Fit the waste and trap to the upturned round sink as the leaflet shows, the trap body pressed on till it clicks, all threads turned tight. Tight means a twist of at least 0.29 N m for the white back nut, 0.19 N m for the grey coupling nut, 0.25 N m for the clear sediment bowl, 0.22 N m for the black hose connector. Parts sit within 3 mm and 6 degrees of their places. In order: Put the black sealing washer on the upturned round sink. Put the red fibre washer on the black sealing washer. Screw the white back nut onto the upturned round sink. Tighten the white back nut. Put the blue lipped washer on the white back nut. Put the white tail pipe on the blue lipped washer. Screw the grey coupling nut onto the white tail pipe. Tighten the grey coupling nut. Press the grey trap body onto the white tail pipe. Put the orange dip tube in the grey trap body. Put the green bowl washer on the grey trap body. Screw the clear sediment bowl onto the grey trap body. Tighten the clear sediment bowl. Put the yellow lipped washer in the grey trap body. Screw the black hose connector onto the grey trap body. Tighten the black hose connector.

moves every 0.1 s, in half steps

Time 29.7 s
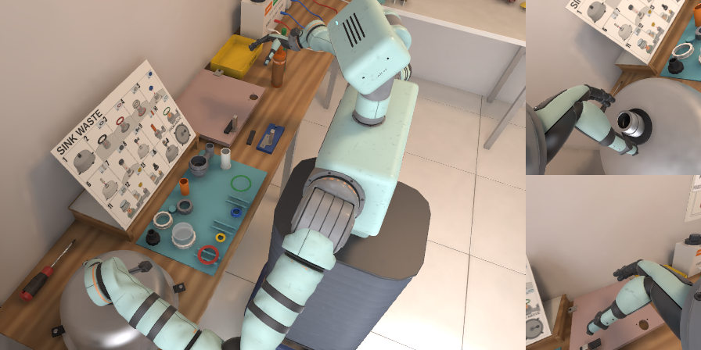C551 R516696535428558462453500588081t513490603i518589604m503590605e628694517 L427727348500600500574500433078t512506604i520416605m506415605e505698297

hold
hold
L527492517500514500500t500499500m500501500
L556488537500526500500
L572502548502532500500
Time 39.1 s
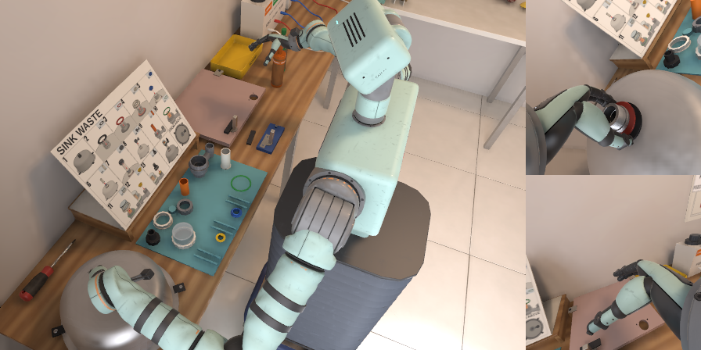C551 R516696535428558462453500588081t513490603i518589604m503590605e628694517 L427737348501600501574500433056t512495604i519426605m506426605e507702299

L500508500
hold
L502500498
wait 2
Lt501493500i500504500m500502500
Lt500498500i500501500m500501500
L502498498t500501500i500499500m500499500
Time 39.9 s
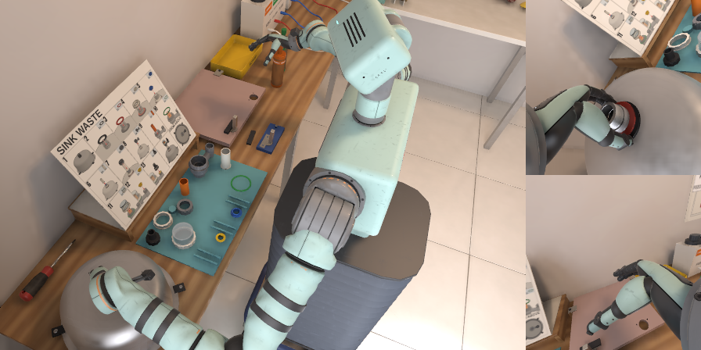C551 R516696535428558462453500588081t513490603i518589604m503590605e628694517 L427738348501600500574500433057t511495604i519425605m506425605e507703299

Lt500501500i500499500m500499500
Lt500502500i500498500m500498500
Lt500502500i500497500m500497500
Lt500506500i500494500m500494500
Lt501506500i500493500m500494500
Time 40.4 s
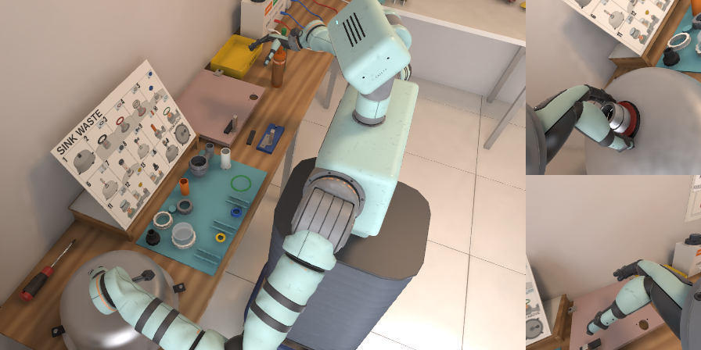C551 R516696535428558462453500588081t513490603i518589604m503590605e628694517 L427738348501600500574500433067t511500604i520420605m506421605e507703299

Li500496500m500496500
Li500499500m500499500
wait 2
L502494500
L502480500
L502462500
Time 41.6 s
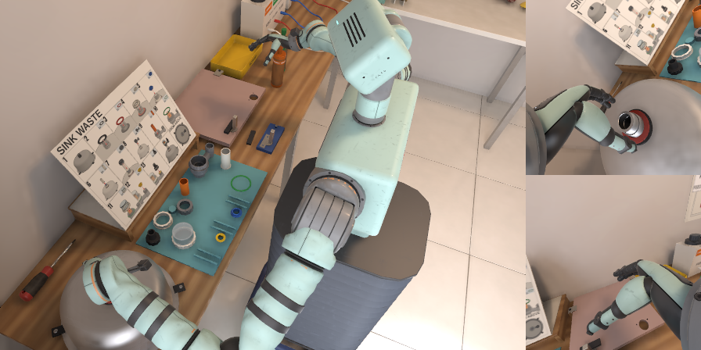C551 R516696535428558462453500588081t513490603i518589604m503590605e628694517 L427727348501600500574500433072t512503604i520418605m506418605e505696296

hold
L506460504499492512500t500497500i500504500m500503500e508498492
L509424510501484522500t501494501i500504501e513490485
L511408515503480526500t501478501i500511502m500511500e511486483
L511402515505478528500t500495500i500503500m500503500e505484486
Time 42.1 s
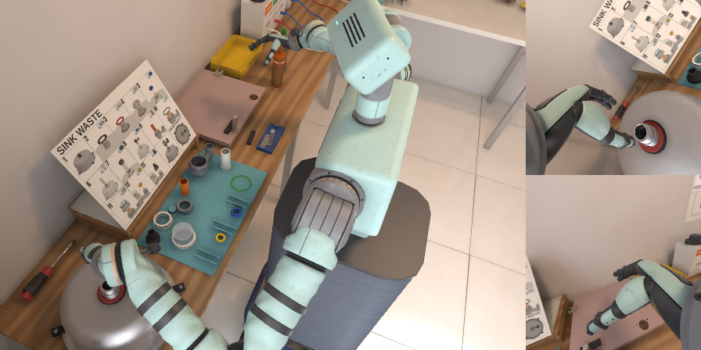C551 R516696535428558462453500588081t513490603i518589604m503590605e628694517 L428711351485599500581513442054t513492606i520425606m506425605e507695294

L509398514507478528500t501483499i500509500m500509499e501484490
L507394516509478528500t500510499i500496499m500496500e492482496
L507394516511478527500e484480499
L509394516513478525500e476474503
L511394519513478521500e468464504
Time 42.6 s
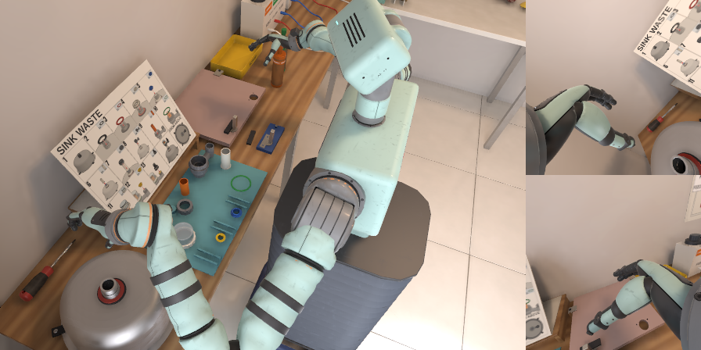C551 R516696535428558462453500588081t513490603i518589604m503590605e628694517 L429682356460592503585538463063t513498605i520422606m506422605e503689293

L511400525513478517500e460456508
L514420543516480509500e449452519
L519450561520480503500
L521504567520480499500
L521554565520482497500
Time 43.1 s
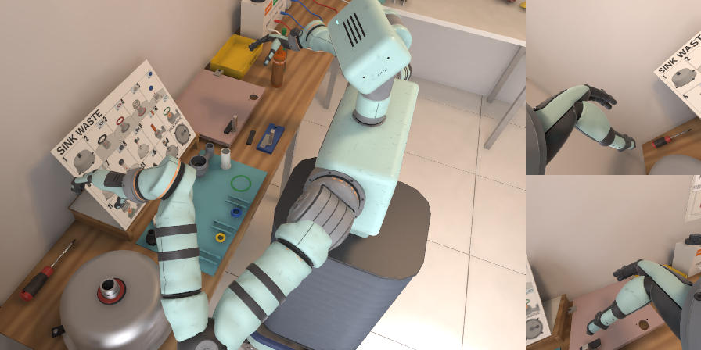C551 R516696536428558462453500588081t513490603i518589604m503590605e628694517 L433672370454589508588546487065t513499605i520422606m506422605e491679299

L519580559520482497500
L517588553518482497500
L516590549518480495500
L516588549518480493500
L516588549514482491500
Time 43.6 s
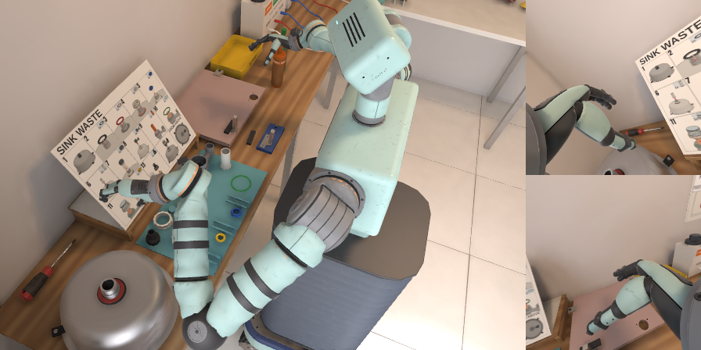C551 R516696535428558462453500588081t513490603i518589604m503590605e628693517 L437697386456589516590542512065t513499605i520422606m506422605e489699313

L516590549513482489500
L514590549511480483500
L514588549507478476500e516554575
L511586551503478474500
L511586551499480472500
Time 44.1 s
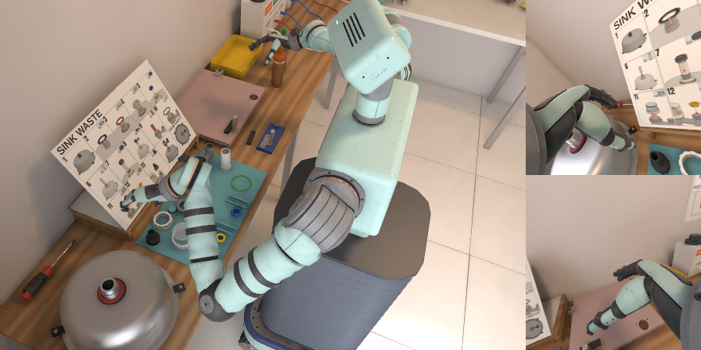C551 R516696535428558462453500588081t513490603i518589604m503590605e628693517 L440720399469594515592525531065t513499605i520422606m506422605e494716334

L512586549497480472500
L512584549495478472500e520524583
L512582547491478474500e514514583
L512578545489480475500e512506581
L510570541491484480500e507498568
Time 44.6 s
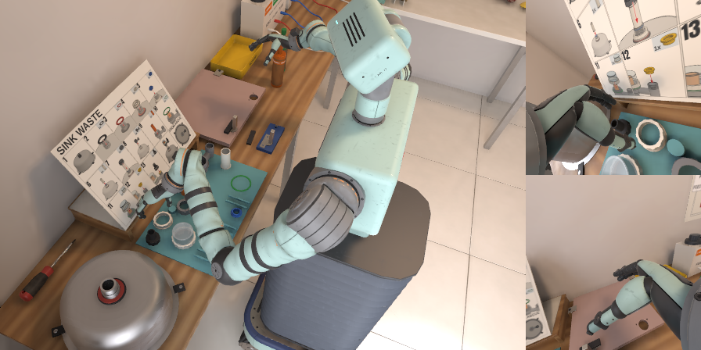C551 R516696536428558462453500588081t513490603i518589604m503590605e628694517 L444745412493600504587504549065t513499605i520422606m506422605e499722357

L508560534493488486500e501494550
L505534518496494494500e499494528
hold
L502496498502500500500
hold
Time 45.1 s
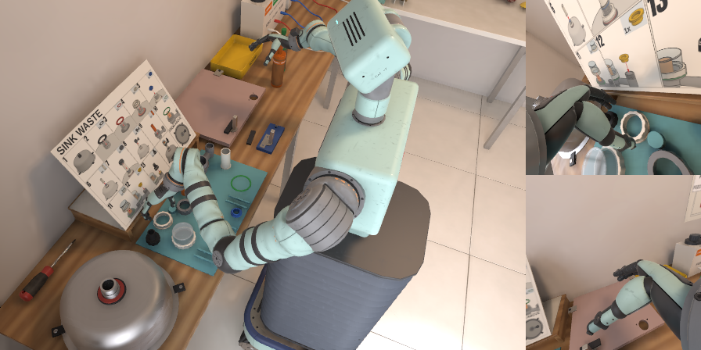C551 R516696535428558462453500588081t513490603i518589604m503590605e628693517 L445753417500600501584500554065t513499605i520422606m506422605e500721364

L500500498
L500516496
L500534496
L502540496
L502538496
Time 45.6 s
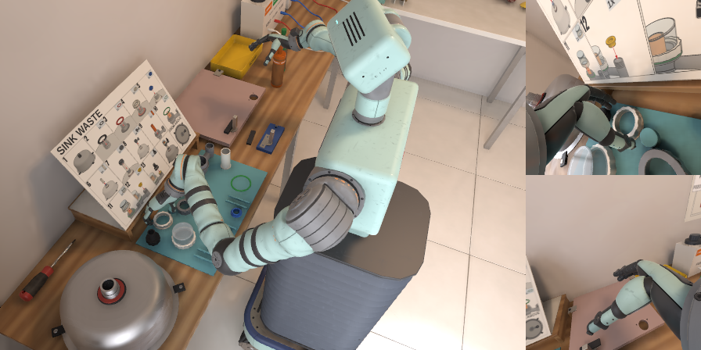C551 R516696536428558462453500588081t513490603i518589604m503590605e628694517 L445761417500600501584500554065t513499605i520422606m506422605e500721363

L500530498
L502518498
L502508498
hold
hold
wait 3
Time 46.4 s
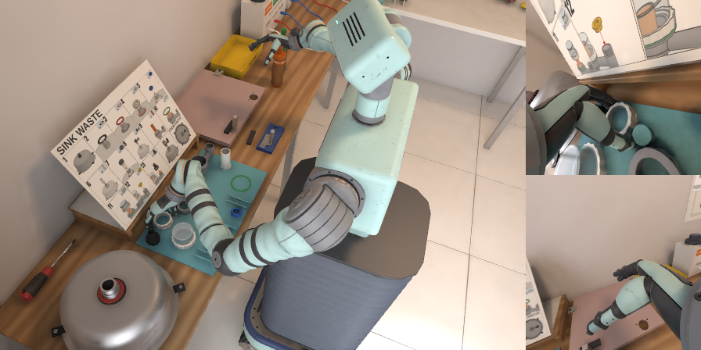C551 R516696536428558462453500588081t513490603i518589604m503590605e628694517 L445765417500600501584500554065t513499605i520422606m506422605e499721362

hold
L500496496
Le492496498
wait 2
Lt500498500i500502500m500503500
Lt500496500i500504500m500505500
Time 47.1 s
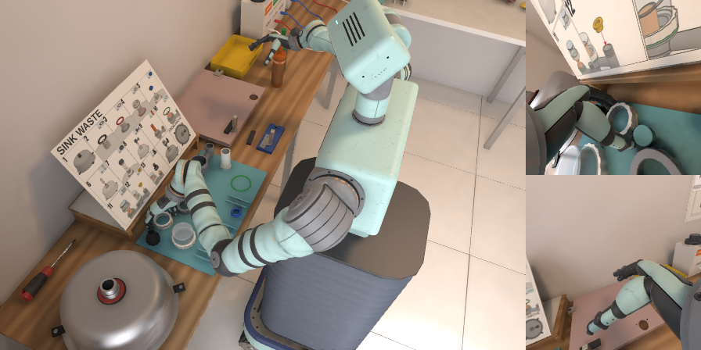C551 R516696536428558462453500588081t513490603i518589604m503590605e628694517 L445765417500600501584500554063t513499605i520423606m506423605e499721362

Lt500496500m500505500
Lt500496500i500504500m500505500
Lt500496500i500504500m500505500
Lt500496500i500504500m500505500
Lt500496500i500504500m500505500
Lt500501500i500504500m500499500
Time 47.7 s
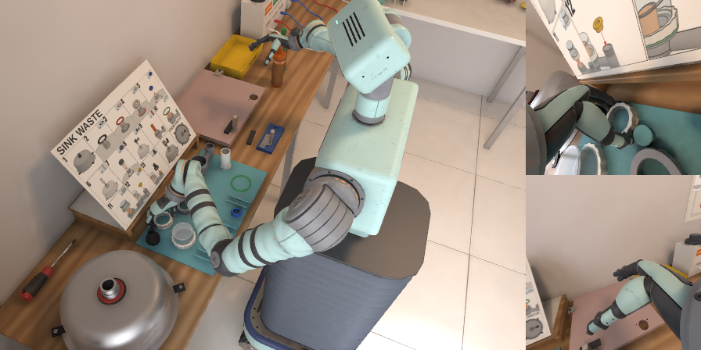C551 R516696536428558462453500588081t513490603i518589604m503590605e628694517 L445765417500600501584500554052t513494605i520429606m506430605e499721362

Lt500496500i500501500m500502500
Lt500487499i500504500m500505499
Lt501478497i500508499m500510498
Lt501478497i500509499
L500496498t501478497i499511499m499512498
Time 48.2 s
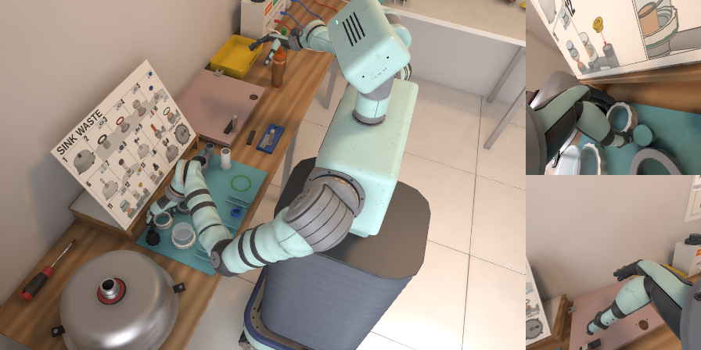C551 R516696536428558462453500588081t513490603i518589604m503590605e628694517 L445765417500600501584500554049t513492604i520430605m506430605e499721362

L500486498i499512499
L502472498
L502458498i499511499m500512497
L500454498
L500470498
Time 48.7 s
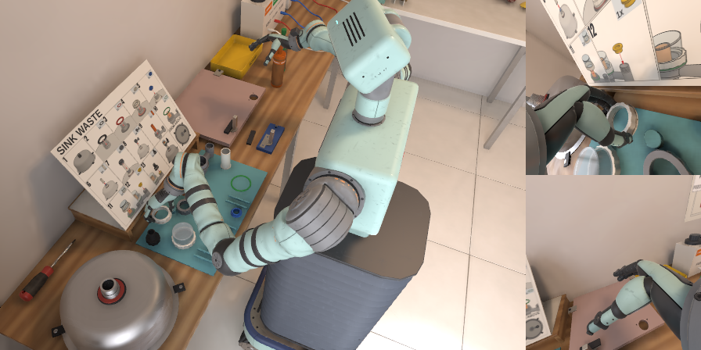C551 R516696536428558462453500588081t513490603i518589604m503590605e628694517 L445757417500600501584499554049t513492604i520430605m505431605e500721363

L502488498
hold
hold
L495470478
L488442455e499504478
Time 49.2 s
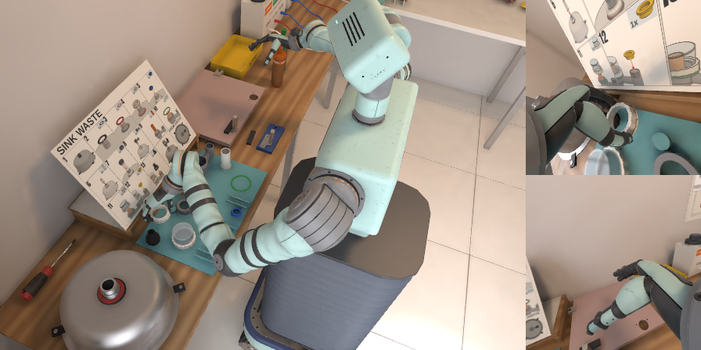C551 R516696536428558462453500588081t513490603i518589604m503590605e628694517 L444752414500600501584499554049t513492604i520430605m505431605e500722362

L485436435498500500500e500504468
L480440421e500504462
L478446413e498502456
L477452409e496500452
L475456407496498500500e496498452
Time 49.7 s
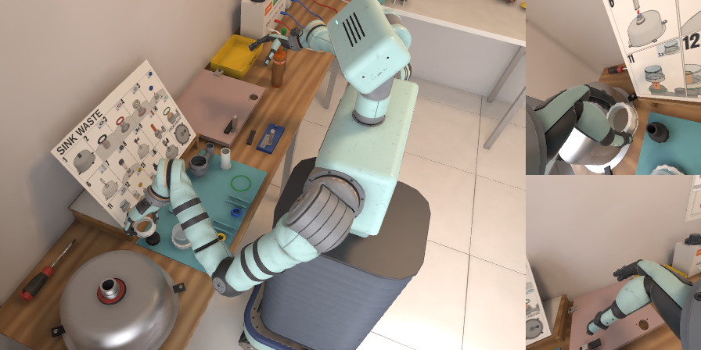C551 R516696536428558462453500588081t513490603i518589604m503590605e628694517 L438737392500600500584500554049t513492604i520430605m505431605e500722350

L477458407e495494450
L477460407
L475460407498500500500
L477460405
L477460407496500500500e491476437
